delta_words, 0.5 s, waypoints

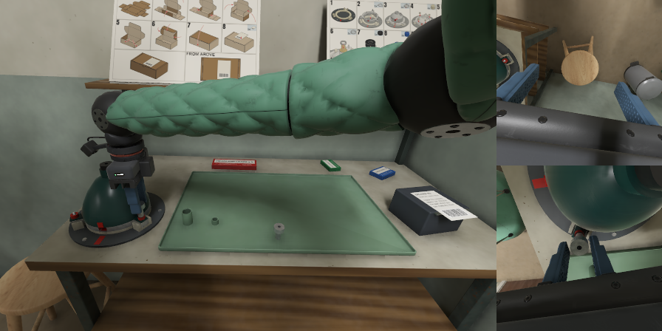R -245 325 439, 1 100 -1, -11 1 99, 30. L -659 106 322, 0 100 0, -100 0 1, 110. Base. Camera 401, 1 44 90, 100 -3 0

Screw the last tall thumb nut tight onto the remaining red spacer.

R right 2 up 16 ccw 1 tipleft 1 L tipaway 0
